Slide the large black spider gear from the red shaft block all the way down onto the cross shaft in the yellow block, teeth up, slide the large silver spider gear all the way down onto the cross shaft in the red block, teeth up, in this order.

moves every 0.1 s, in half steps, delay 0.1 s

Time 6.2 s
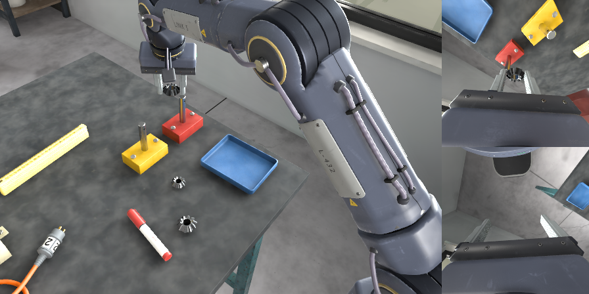C546 R627573373500600500401500510110e677525313 L478627415500597526400500499039e524549339

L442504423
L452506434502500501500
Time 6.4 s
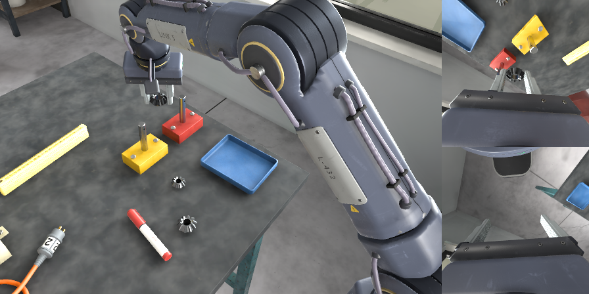C546 R627573373500600500401500510110e677525313 L472628407500597526400500499039e522549335

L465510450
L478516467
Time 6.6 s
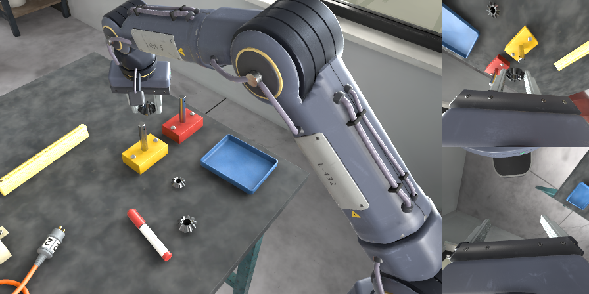C546 R627573373500600500401500510110e677525313 L468630401500596526400500499039e520548333

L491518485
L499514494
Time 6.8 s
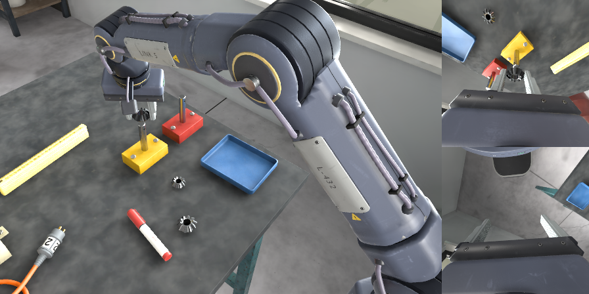C546 R627573373500600500401500510110e677525313 L466632400500596526400500499039e520549332

hold
hold
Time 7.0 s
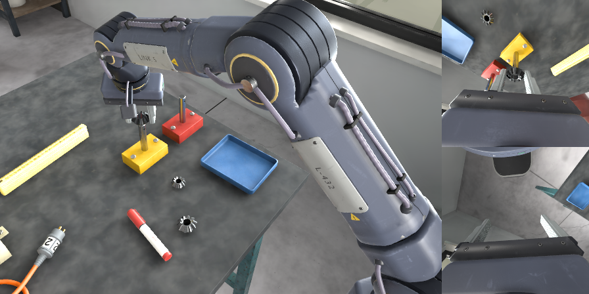C546 R627573373500600500401500510110e677525313 L466633400500596526400500499039e519549332

hold
L501498498
L501502498
L501506498
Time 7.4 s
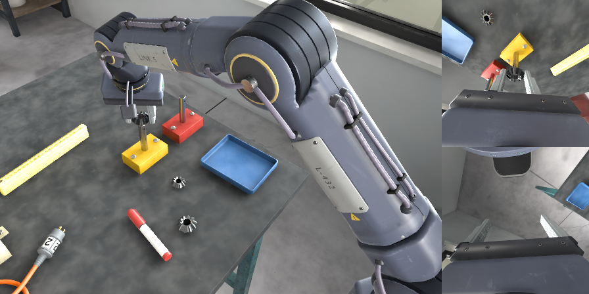C546 R627573373500600500401500510110e677525313 L466633400500596526400500499039e519549333

L501506498
L502504497
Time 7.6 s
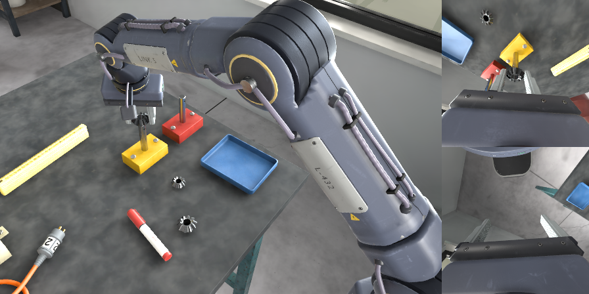C546 R627573373500600500401500510110e677525313 L466634400500596526400500499039e519550333

L502504497
L502502497
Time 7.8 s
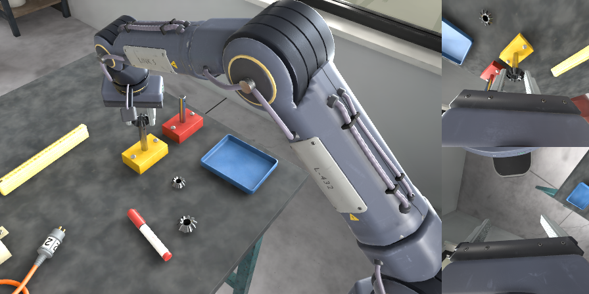C546 R627573373500600500401500510110e677525313 L466634400500596526400500499039e519550333

L503502499
L501502498
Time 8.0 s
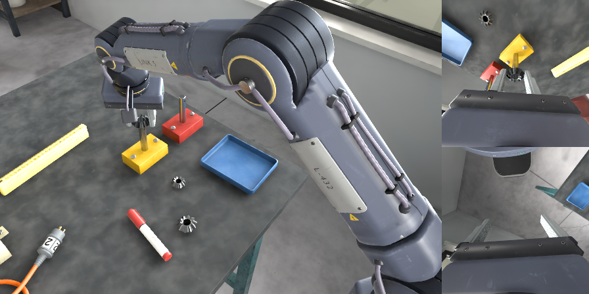C546 R627573373500600500401500510110e677525313 L466635400500596526400500499039e519550333

L501504498
L501502498500500500500
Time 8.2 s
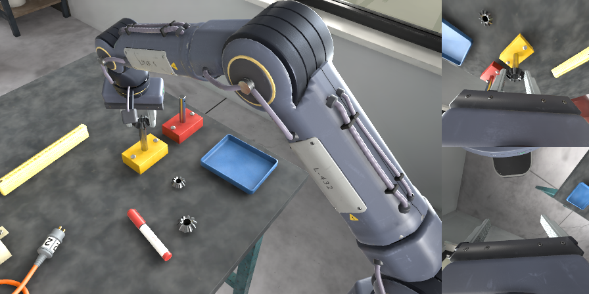C546 R627573373500600500401500510110e677525313 L466636400500596526400500499039e519550333

hold
hold
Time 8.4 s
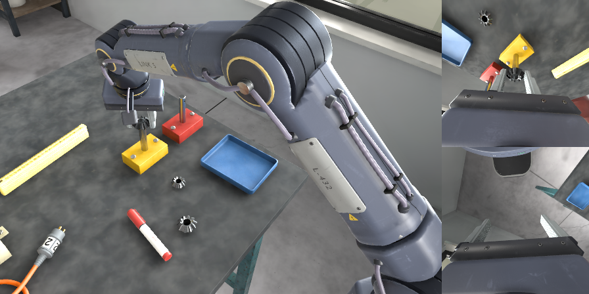C546 R627573373500600500401500510110e677525313 L466636400500597526400500499039e519551333

hold
L501510498
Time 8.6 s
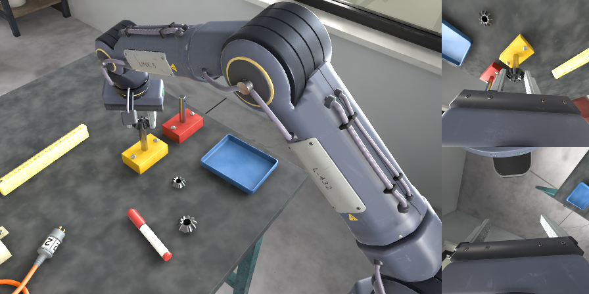C546 R627573373500600500401500510110e677525313 L466636400500597526400500499039e519551333

L501524498
L501538498
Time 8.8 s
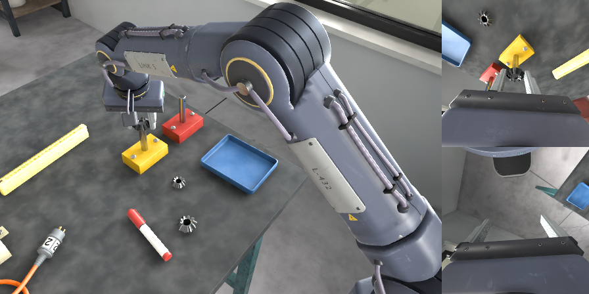C546 R627573373500600500401500510110e677525313 L466639400500597526400500499039e518551334

L501546498
L501554498
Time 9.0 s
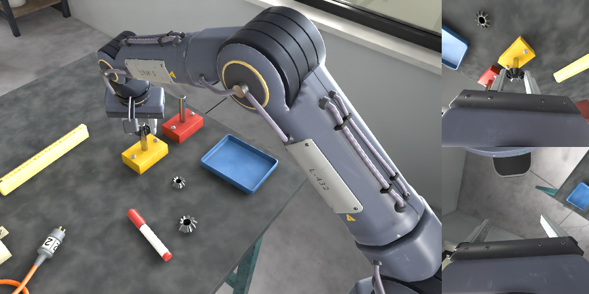C546 R627573373500600500401500510110e677525313 L466644400500597526400500499039e517553335

L501552498
L501540498
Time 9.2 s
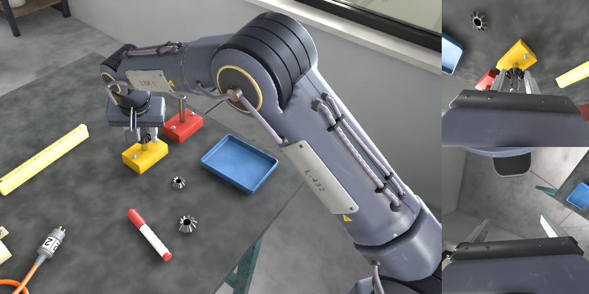C546 R627573373500600500401500510110e677525313 L466650400500596526400500499039e516555336

L502528497
L502518497
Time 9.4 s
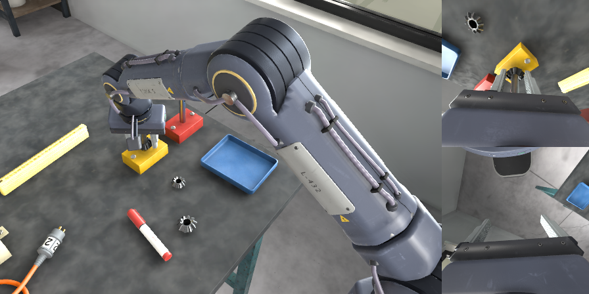C546 R627573373500600500401500510110e677525313 L466653400500597526400500499039e515557337

L501510498
L501504498
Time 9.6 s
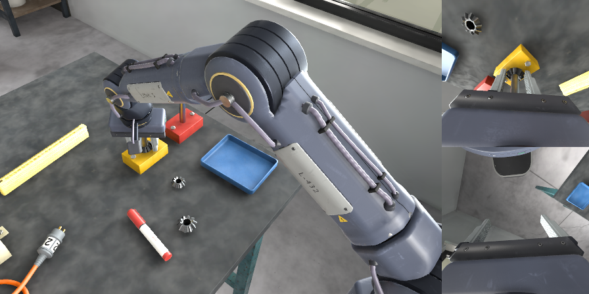C546 R627573373500600500401500510110e677525313 L466655400500597526400500499039e514558337

hold
hold
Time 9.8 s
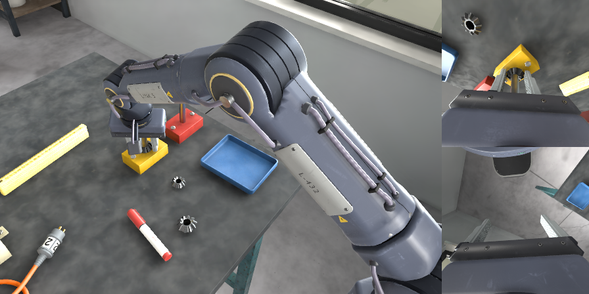C546 R627573373500600500401500510110e677525313 L466655400500597526400500499039e514558337

L501500498500500500511
L501498498500500500517
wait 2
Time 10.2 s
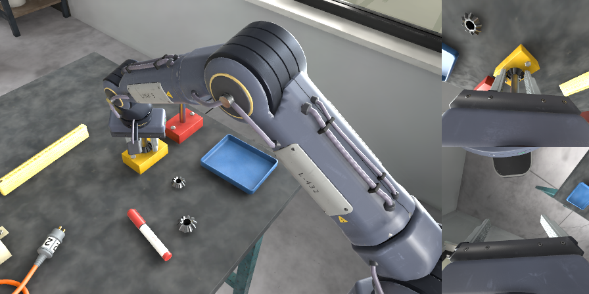C546 R627573373500600500401500510110e677525313 L466655400500597526400500499040e514558337

hold
L504498498
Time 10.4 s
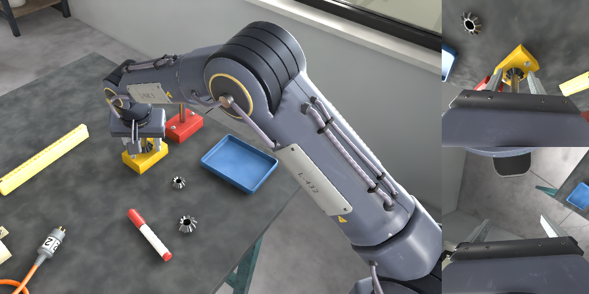C546 R627573373500600500401500510110e677525313 L466655400500597526400500499056e514558337

hold
L502494497
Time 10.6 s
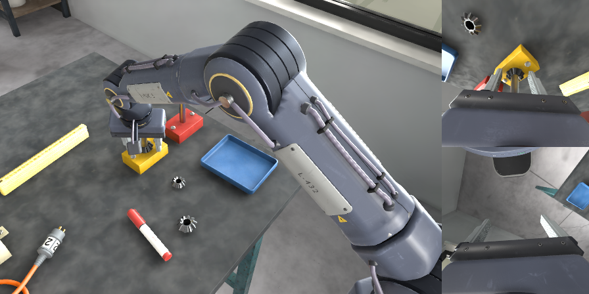C546 R627573373500600500401500510110e677525313 L466655400500597526400500499056e514558337

L501484498
L501470498
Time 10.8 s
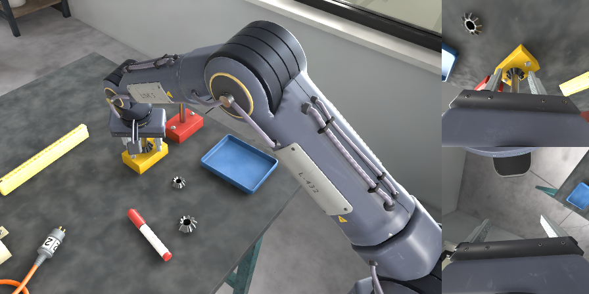C546 R627573373500600500401500510110e677525313 L466654400500597526400500499056e515557337

L501442498
L502418497
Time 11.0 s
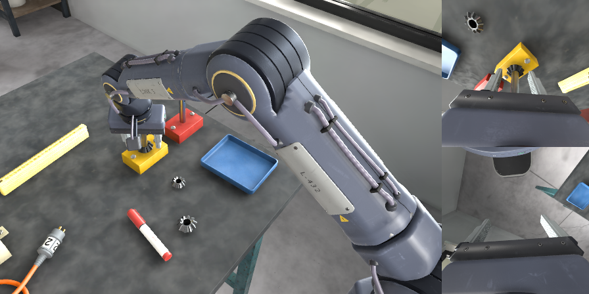C546 R627573373500600500401500510110e677525313 L466648400500597526400500499056e516555336

L506404490
L514404478
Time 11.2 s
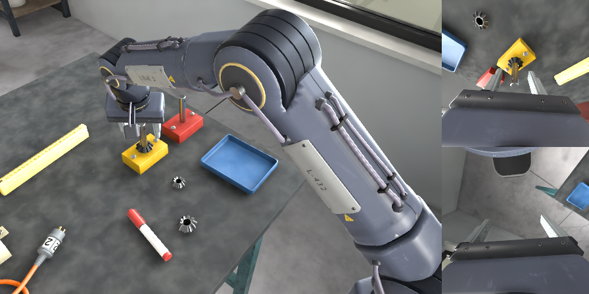C546 R627573373500600500401500510110e677525313 L466639399500596526400500499056e518551333

L529430450500504500500
L544464423498508499500
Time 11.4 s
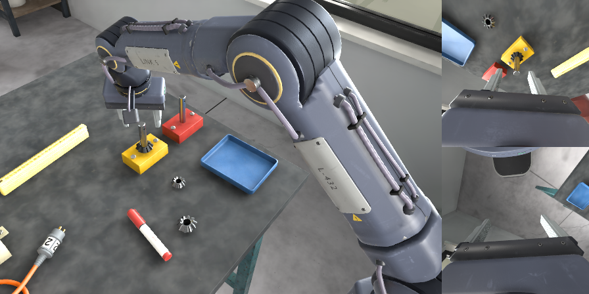C546 R627573373500600500401500510110e677525313 L469631395500596526400500500056e522545328

L551492412498510499500
L554506407500510500500
